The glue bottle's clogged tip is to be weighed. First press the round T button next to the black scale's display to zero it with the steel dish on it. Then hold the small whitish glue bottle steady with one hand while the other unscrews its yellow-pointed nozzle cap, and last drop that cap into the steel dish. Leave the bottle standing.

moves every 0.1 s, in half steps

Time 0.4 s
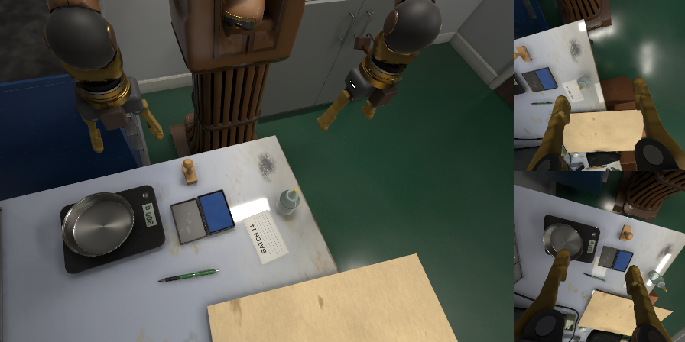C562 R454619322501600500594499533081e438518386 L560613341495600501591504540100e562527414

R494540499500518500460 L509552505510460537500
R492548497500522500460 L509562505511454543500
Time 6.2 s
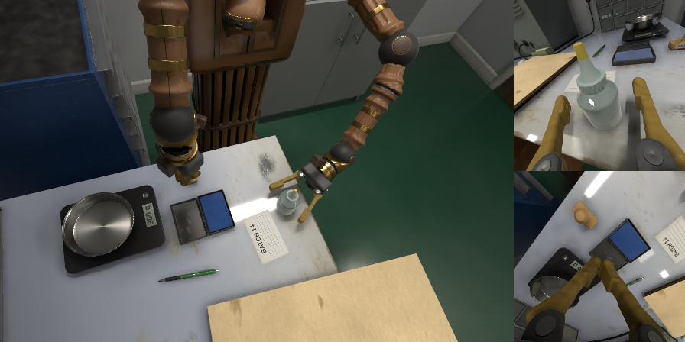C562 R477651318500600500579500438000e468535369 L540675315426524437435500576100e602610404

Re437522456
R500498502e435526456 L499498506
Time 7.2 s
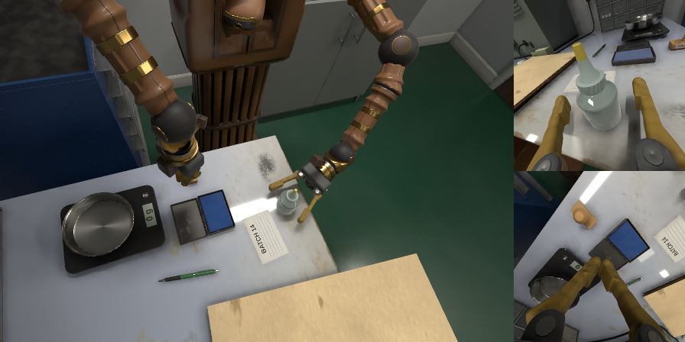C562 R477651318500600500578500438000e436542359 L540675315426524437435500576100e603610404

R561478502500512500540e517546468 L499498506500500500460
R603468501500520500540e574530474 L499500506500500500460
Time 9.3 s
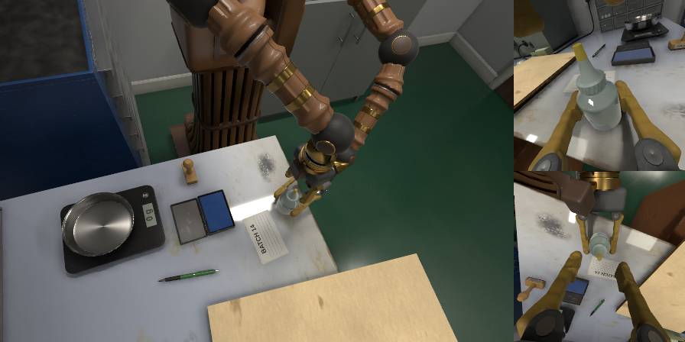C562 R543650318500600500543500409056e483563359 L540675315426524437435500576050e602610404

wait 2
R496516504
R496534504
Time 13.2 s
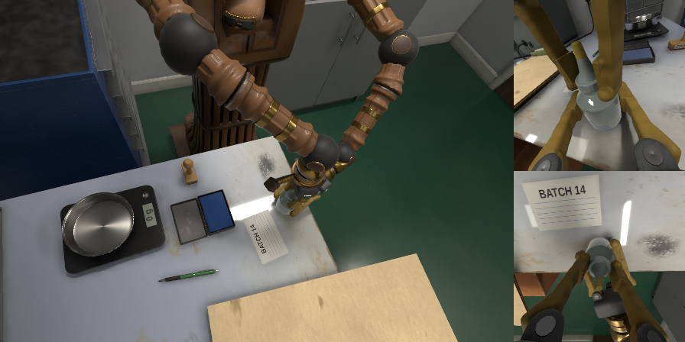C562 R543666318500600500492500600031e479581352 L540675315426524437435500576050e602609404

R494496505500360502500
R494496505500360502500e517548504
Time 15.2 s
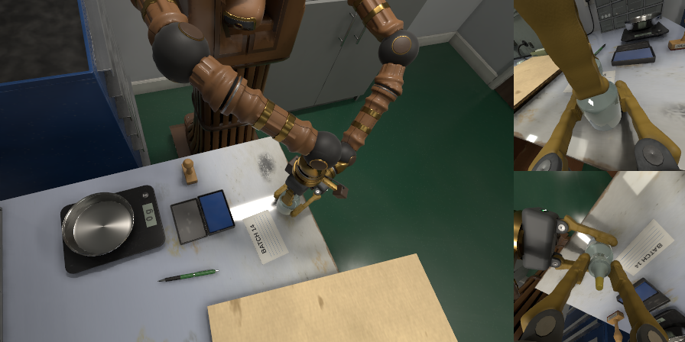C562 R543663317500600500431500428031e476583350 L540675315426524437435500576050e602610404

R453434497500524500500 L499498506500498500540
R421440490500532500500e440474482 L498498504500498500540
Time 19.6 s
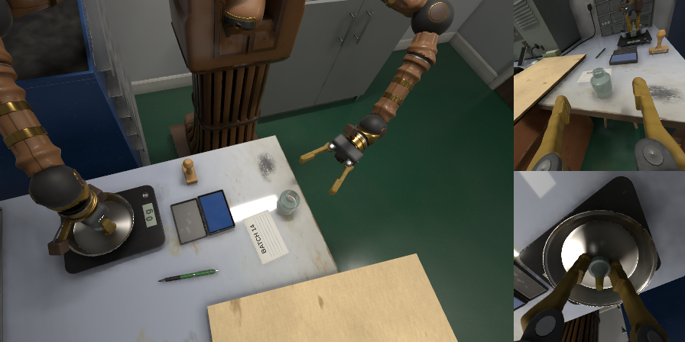C562 R430673296500600500411500545032e396582359 L559662331426524437435500576100e621596420

hold
hold
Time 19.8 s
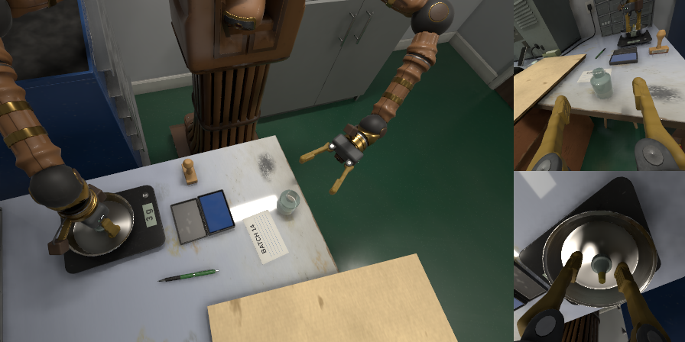C562 R430673296500600500411501545054e396582359 L559662331426524437435500576100e621596420

R498494504
R498478504
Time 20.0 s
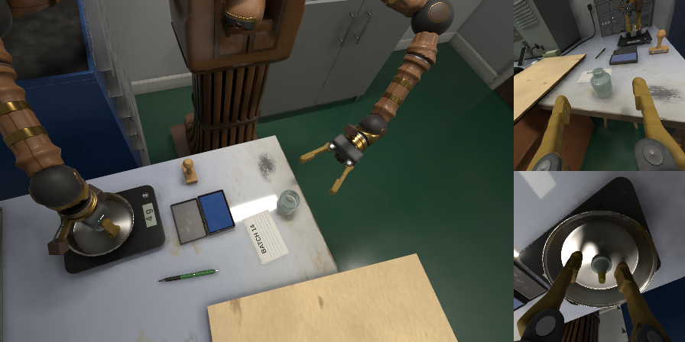C562 R430673296500600500411501545054e396582359 L559662331426524437435500576100e621596420

R498456504
R496424504
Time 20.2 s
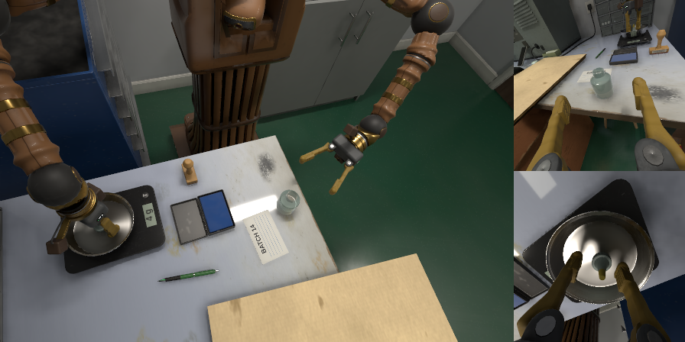C562 R430671296500600500411501545054e395581359 L559662331426524437435500576100e621596420

R497402506e510478495
R497386506e510470497
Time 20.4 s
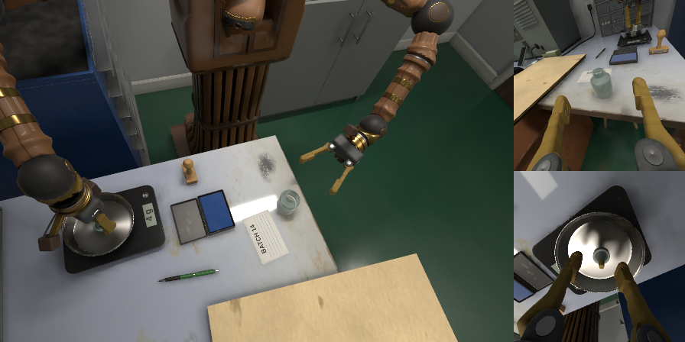C562 R430663296500600499411501545054e393578361 L559662331426524437435500576100e621596420

R497386506e514472495
R498400504e519476490
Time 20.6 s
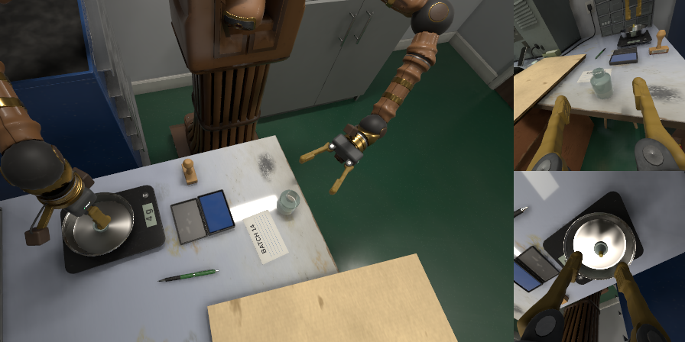C562 R430653296501600499411501545054e392576363 L559662331426524437435500576100e621596420

R498422504e526480483
R496452504
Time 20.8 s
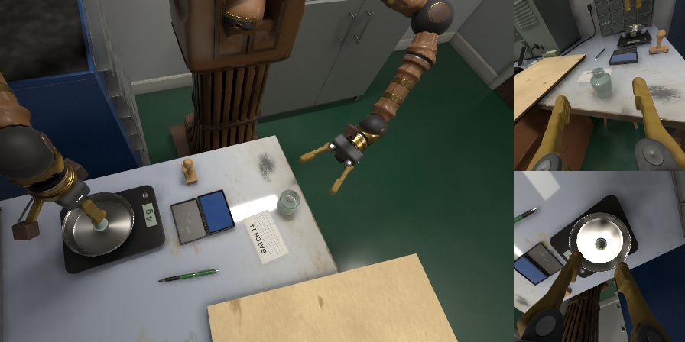C562 R430647296501600499411501545054e391574364 L559662331426524437435500576100e621596420

R496476504
hold
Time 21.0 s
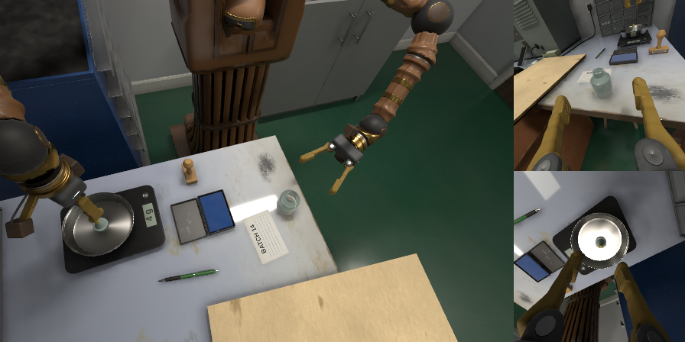C562 R430643296501600499411501545054e391573364 L559662331426524437435500576100e621596420

hold
hold
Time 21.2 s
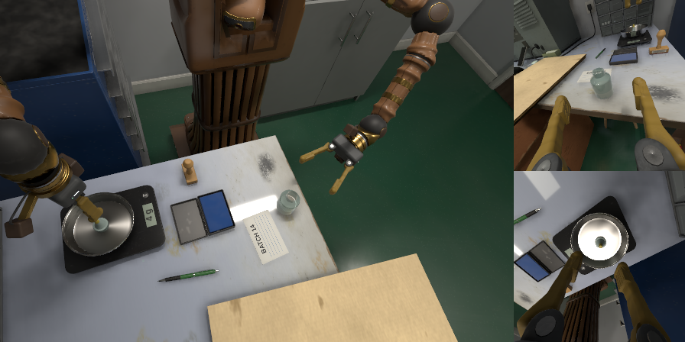C562 R430643296500600500411501545054e391573364 L559662331426524437435500576100e621596420

hold
hold
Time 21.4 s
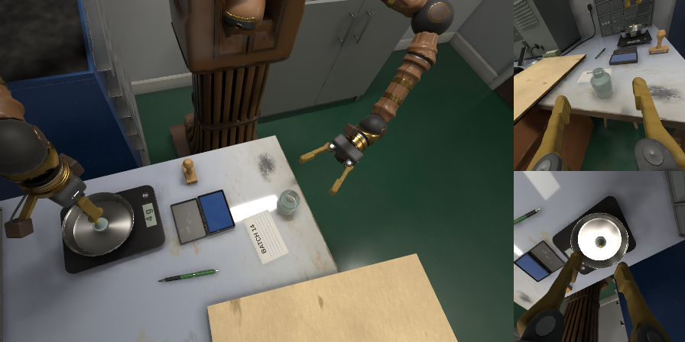C562 R430643296500600500411501545054e391573364 L559662331426524437435500576100e621596420

hold
hold
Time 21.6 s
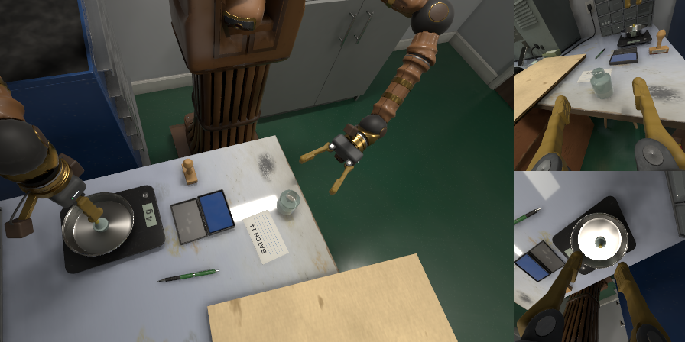C562 R430643296500600500411500545054e391573364 L559662331426524437435500576100e621596420

hold
hold
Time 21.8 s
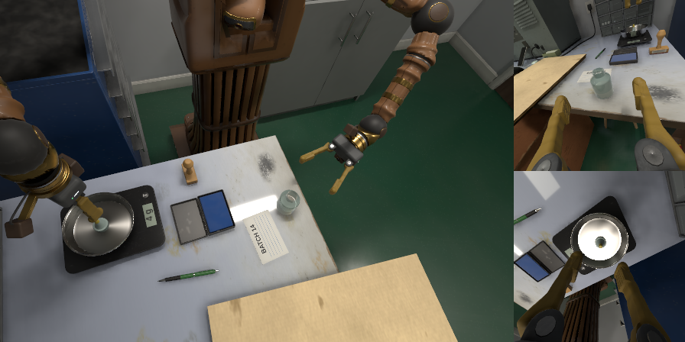C562 R430643296500600500411500545054e391573364 L559662331426524437435500576100e621596420

hold
hold
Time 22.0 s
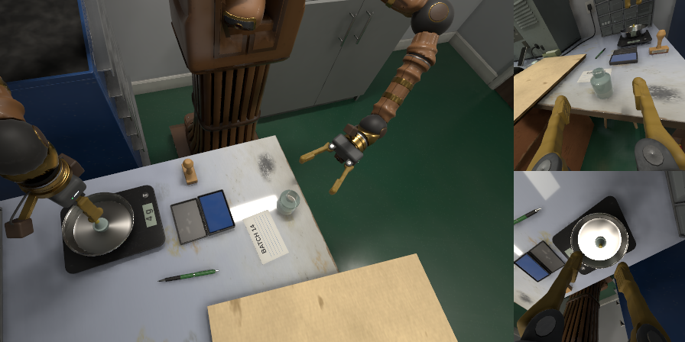C562 R430643296500600500411500545054e391573364 L559662331426524437435500576100e621596420

hold
hold
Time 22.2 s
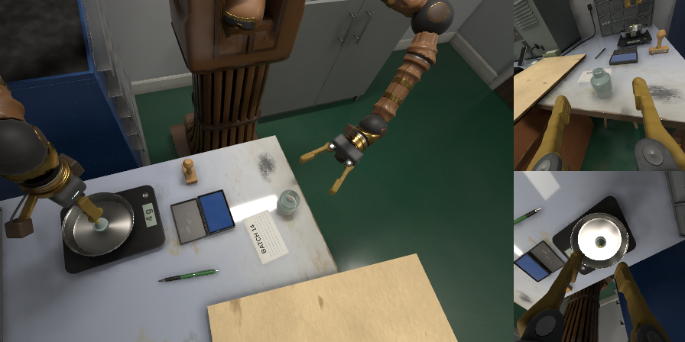C562 R430643296500600500411500545054e391573364 L559662331426524437435500576100e621596420

hold
hold
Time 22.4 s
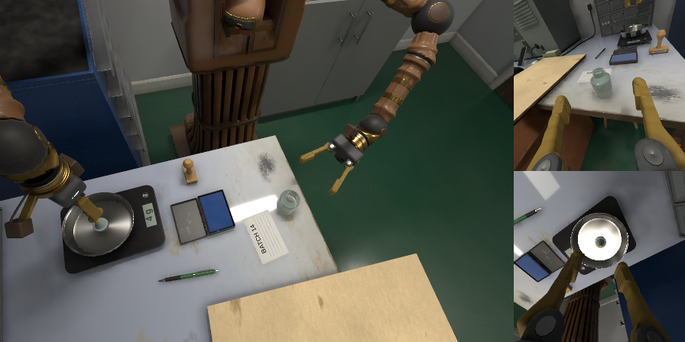C562 R430643296500600500411500545054e391573364 L559662331426524437435500576100e621596420

done
